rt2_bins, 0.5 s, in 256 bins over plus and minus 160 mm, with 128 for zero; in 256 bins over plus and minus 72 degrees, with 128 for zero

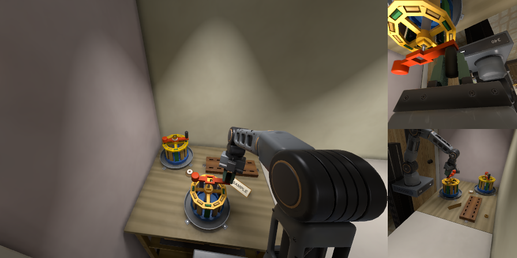R 399 76 255, -36 11 -93, -29 -96 0, 21. Base. Camera 27 177 769, 80 10 -59, 12 -99 0

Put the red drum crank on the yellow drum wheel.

0 126 128 108 128 128 131 255 128 128 128
